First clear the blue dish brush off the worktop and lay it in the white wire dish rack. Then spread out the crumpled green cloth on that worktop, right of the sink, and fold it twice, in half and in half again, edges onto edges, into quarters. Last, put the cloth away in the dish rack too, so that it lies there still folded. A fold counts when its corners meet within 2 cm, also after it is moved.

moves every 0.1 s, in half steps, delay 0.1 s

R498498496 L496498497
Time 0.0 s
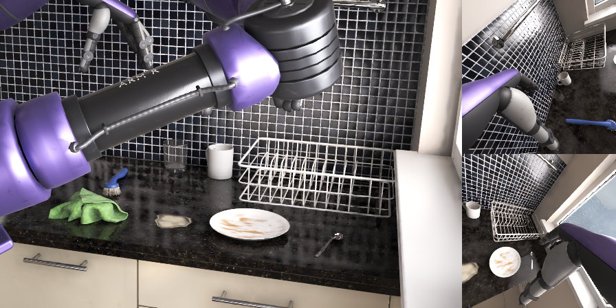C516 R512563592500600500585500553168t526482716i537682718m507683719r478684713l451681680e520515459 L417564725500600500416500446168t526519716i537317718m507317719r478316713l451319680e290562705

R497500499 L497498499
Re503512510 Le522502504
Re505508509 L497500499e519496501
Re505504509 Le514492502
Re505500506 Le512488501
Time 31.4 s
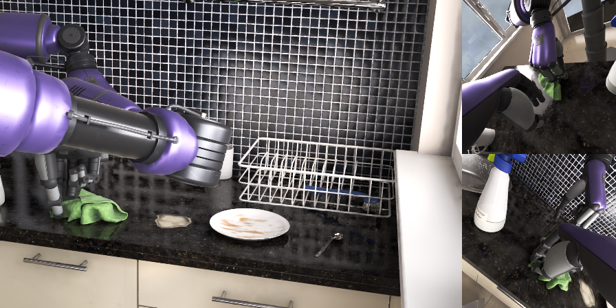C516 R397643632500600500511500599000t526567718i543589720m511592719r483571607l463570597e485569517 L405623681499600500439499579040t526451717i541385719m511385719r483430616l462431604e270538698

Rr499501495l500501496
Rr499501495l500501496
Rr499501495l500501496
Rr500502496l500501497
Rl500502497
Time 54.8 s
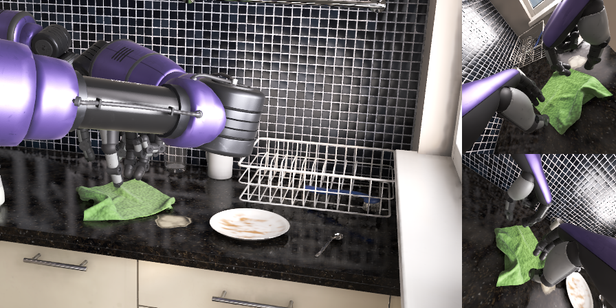C516 R444621640499600500542500591045t526546718i542617720m511617719r483570615l463568605e499551508 L419621687495600497402495482044t526454718i541383720m511383719r483430616l463432604e266533697

R595486509499518498500e517498480 L567484560505506493500e576508524
R588488508501516497500 L560488554505506493500e572506521
R565490507501512497500 L546488541504504491500
R542490503501508497500 L530490527
R516494501 L511496512
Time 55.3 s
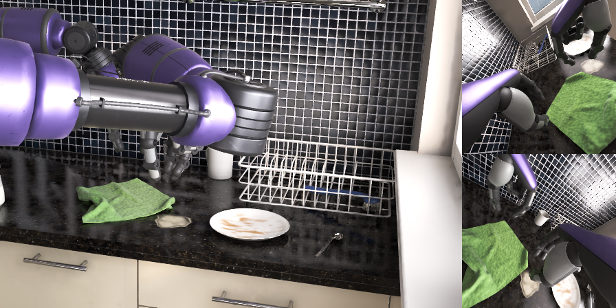C516 R465618642498600499553502585045t526547718i542617720m511617719r483570615l463568605e503549503 L435618699498600498401498488044t526454718i541383720m511383719r483430616l463432604e278534701

R502496499503502496500
L497500499504500495500
L497498499
hold
L498502496500498500500
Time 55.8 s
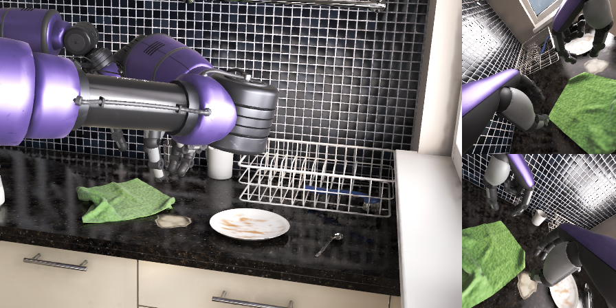C516 R466618642500600500554500584045t526547718i542617720m511617719r483570615l463568605e503549503 L435618700500600500401500487044t526454718i541383720m511383719r483430616l463432604e278534701

L496520493500494500500
L495540487500488500500
L495562482502482499500
L496572479502478499500
L495562482502484499500
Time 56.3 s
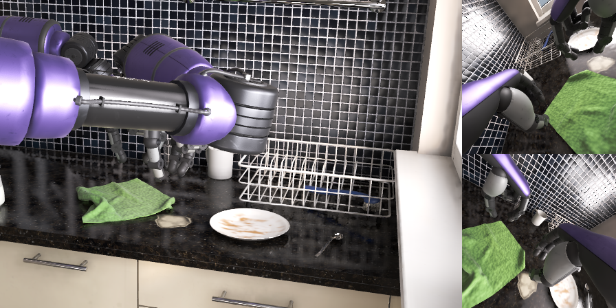C516 R465618642500600500554500584045t526547718i542617720m511617719r483570615l463568605e503549503 L435630697500600500403500474044t526454718i541383720m511383719r483430616l463432604e279538701

L496544488502490499500
L499532494
L497530495
L497530499e535508507
L497526499e532510506
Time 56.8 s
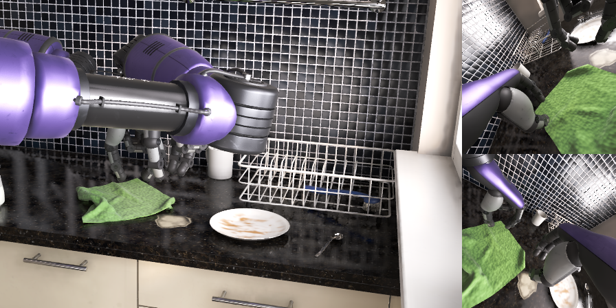C516 R465618642500600500554500584045t526547718i542617720m511617719r483570615l463568605e503549503 L435641696500600500405500470044t526454718i541383720m511383719r483430616l463432604e281540701

L497514499
hold
L496500497
hold
Lt500496500i501504500m500504500
Lt500495500i500505500
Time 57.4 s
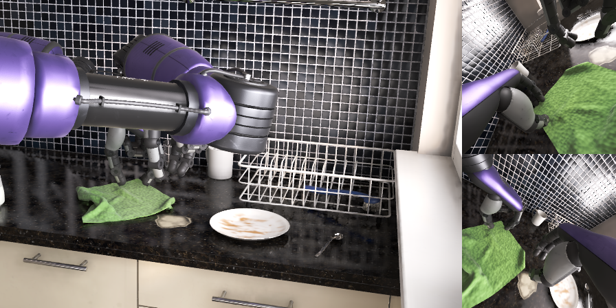C516 R465618642500600500554500584045t526547718i542617720m511617719r483570615l463568605e503549503 L435642696500600500405501470044t526453718i541383719m511383719r483430616l463432604e281541701

Li500505500m500504500
Lt500496500i500505500m500504500
Lt500496500i500505500m500504500
Lt500496500i500505500m500504500
Lt500496500i500506500m500504500
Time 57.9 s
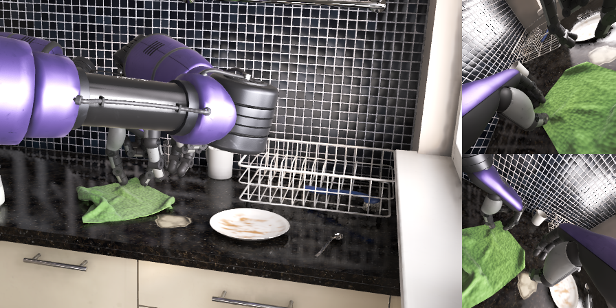C516 R465618642500600500554500584045t526547718i542617720m511617719r483570615l463568605e503549503 L435642696500600500405501470030t526447718i542391720m511390719r483430616l463432604e281541701

Lt500496500i500506500m500504500
Lt500495500i500506500m500504500
Lt500495500i500506500m500504500
Lt500495500i500506500m500504500
Lt500495500i500506500m500504501
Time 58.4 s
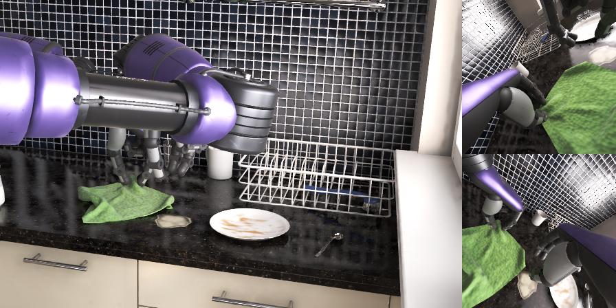C516 R465618642500600500554500584045t526547718i542617720m511617719r483570615l463568605e503549503 L435642696500600500405501470016t526441718i542400720m511396719r483430616l463432604e281541701

Lt500495500i500506500m500505501
Lt500495500i500506500m500505500
Lt500495500i500507500m500506500
Lt500495499i500507499m500506499
Lt500494499m500506499
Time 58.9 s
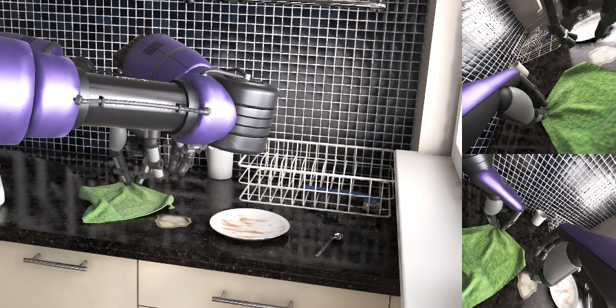C516 R465618642500600500554500584045t526547718i542617720m511617719r483570615l463568605e503549503 L435642696501600500405501470003t527435718i542409721m511403720r483430616l463432604e281541701

Lt500497499m500507499
Li499503499
Lm499503499
Lt500488497i498506498m499504497r500499498l500499498
Lt501480494i497510496m499508495r500500495l501500495
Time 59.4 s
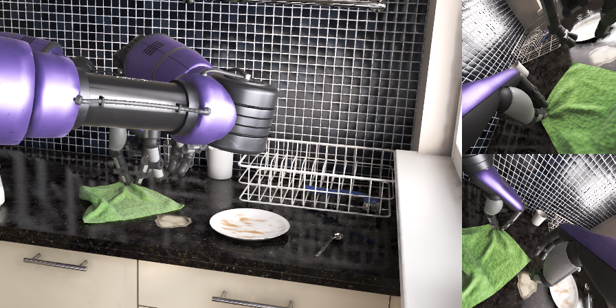C516 R465618642500600500554500584045t526547718i542617720m511617719r483570615l463568605e503549503 L435642696500600500405501470001t527436718i542410720m511407720r483430615l463432604e281541701

Lt502473491i496513495m499511494r500500495l501499495
Lr500500495l501499496
Lr500500495l501499496
Lr500499495l501499496
Lr500499495l501499496
